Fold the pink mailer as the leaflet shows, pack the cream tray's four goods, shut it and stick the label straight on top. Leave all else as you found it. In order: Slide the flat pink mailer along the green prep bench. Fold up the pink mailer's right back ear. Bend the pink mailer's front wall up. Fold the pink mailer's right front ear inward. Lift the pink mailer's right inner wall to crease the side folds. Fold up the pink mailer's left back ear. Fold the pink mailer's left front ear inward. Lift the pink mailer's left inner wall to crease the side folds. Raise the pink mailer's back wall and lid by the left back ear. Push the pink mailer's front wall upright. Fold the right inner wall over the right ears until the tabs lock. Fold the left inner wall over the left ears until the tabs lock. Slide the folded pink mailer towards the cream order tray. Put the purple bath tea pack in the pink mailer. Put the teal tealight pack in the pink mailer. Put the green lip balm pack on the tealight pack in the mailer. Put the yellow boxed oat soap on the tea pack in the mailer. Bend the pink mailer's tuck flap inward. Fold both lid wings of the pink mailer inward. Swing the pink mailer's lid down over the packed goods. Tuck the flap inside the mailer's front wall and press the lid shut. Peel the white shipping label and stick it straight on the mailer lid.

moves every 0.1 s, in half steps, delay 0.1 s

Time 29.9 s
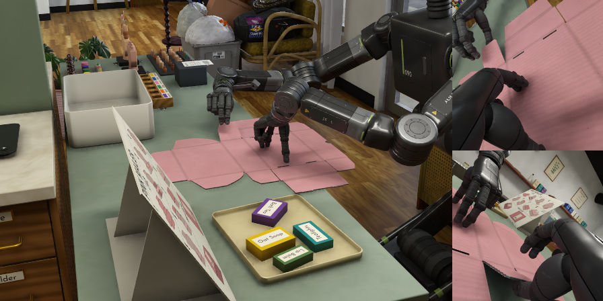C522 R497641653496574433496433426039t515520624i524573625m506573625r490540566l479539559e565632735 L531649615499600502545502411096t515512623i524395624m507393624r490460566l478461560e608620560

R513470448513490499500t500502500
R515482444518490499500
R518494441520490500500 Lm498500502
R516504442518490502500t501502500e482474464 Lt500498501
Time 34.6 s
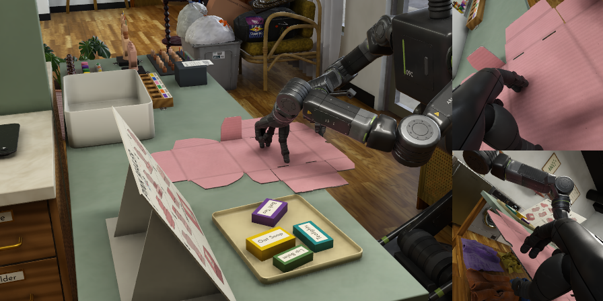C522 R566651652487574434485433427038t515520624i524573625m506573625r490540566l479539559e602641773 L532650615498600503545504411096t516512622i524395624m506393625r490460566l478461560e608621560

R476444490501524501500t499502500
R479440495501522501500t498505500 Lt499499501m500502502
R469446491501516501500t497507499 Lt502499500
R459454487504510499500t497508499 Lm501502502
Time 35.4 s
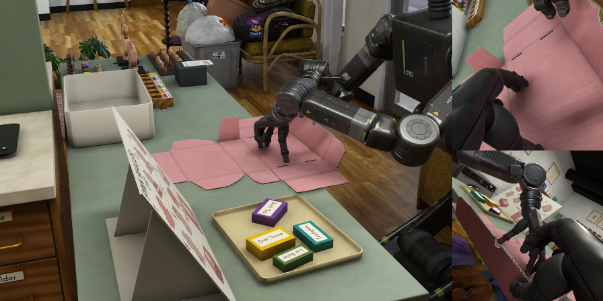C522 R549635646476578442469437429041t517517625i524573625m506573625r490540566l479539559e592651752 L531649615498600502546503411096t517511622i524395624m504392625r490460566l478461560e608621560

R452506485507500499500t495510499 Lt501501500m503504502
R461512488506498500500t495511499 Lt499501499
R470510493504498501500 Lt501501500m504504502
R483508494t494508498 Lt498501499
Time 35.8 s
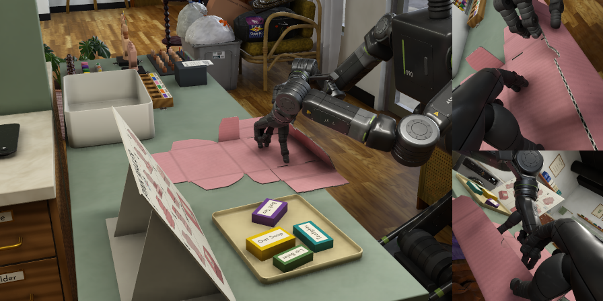C522 R542636643477580445468441426038t517521625i524573625m506573625r490540566l479539559e587650749 L531649615498600502546503411096t517511623i524395624m505392625r490460566l478461560e608621560

R493504498 Lm504505501
Rt496502499 Lt501502499
Rt497500500
Rt497498500 Lt500502500
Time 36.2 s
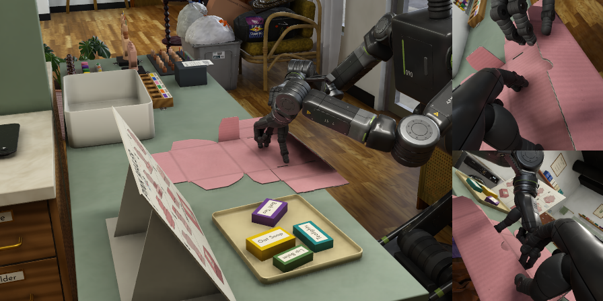C522 R540637642477581446468441426031t514527623i524573625m506573625r490540566l479539559e586649749 L531650615497600502546503411096t517512622i524395624m506392625r490460566l478461560e608621560

Rt497497500 Lt499502500m503506502
Rt497496500 Lt501502500
Rt497495500
R508496511501502499500t497494501 Lt502502499m504506502
R524490530504508499500t498493501e521506519 Lt501502499
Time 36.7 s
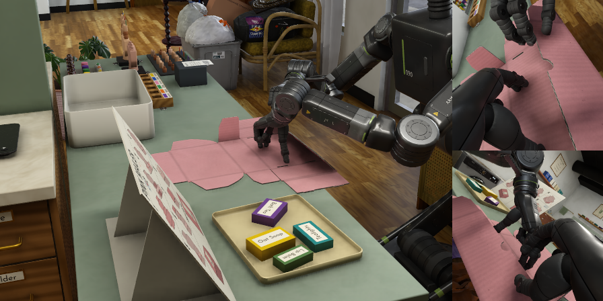C522 R540637642477581446468441426032t514526623i524573625m506573625r490540566l479539559e586649749 L531650615498600502546503411096t517512623i524395624m506393625r490460566l478461560e608621560

R533494557504512499500t498493501e540504542 Lm504507502
R531510584504518499500
R518524599504522499500t499497500
R504532608503522500500t500499500 Lt501502499
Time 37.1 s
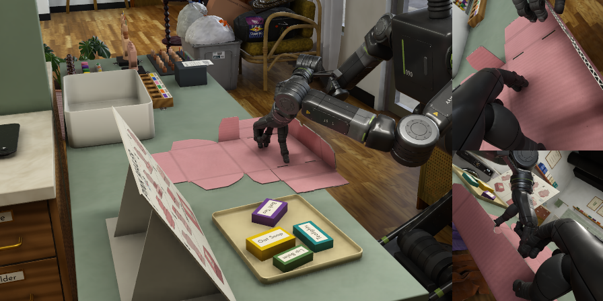C522 R545638656473583451459444428040t512518624i524573625m506573625r490540566l479539559e598649761 L530650615498600502546503411096t518513622i524395624m507393625r490460566l478461560e608621560

R480526580501508501500t502502500 Lt500501499
R453510529500488500500 Lm502507503
R438500488501474499500t502502500 Lt501500500
R444496471501468499500
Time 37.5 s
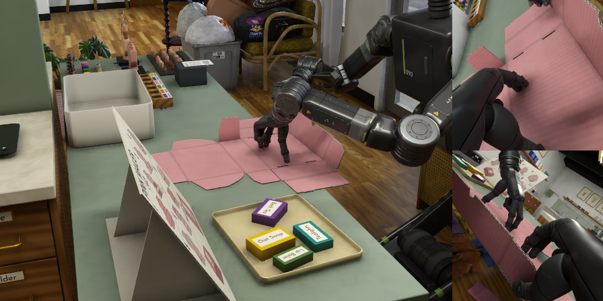C522 R541642669471583452457444429039t514519624i524573625m506573625r490540566l479539559e602642772 L531650615497600502546503411096t518513621i524395624m507393625r490460566l478461560e608621560

R457498464500466500500t500502500 Lt501500500
R468498459500464500500 Lt499500500
R480498450499464501500t500503500 Lt500500499
R489498446499464501500 Lt501500500
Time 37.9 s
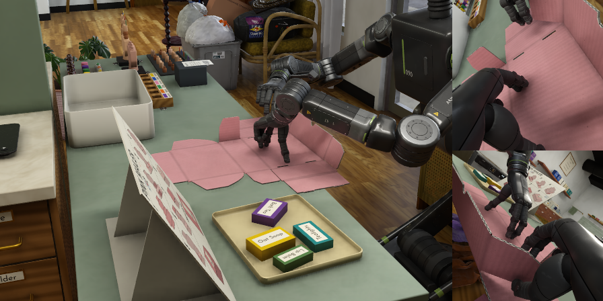C522 R531642660486583447478445420039t515519624i524573625m506573625r490540566l479539559e585638763 L531649615497600503546504411096t518513622i524395624m507393626r490460566l478461560e608621560

R501498446500464500500 Lt500499500
R513498448500464500500 Lt498500500
R523500452500466500500 Lt500501499m501507501
R530502457500466500500
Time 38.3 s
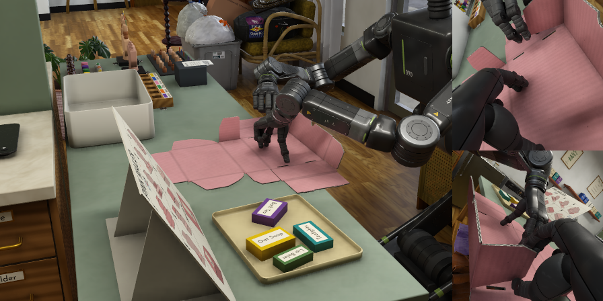C522 R532642649500583444499444417038t515521625i524573625m506573625r490540566l479539559e577639750 L531649615497600503546504411096t518513621i524395624m507393626r490460566l478461560e608621560

R537504464500464500500 Lt499501500
R541506474500464500500
R546508481500464500500 Lt496501499
R547508488500464500500 Lt501502499
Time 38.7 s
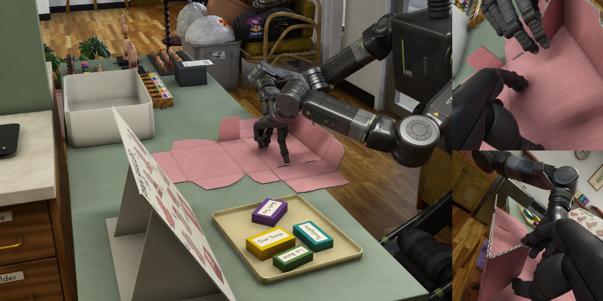C522 R540643643514583446521444420038t515521624i524573625m506573625r490540566l479539559e573640742 L531650615497600503546504411096t518514621i524395624m507394625r490460566l478461560e608621560

R524484499497478500500 Lt500501499
R484444513494504497500 Lt501501500m501507503
R467434518494516497500 Lt499501500
R479460512 Lt497500500
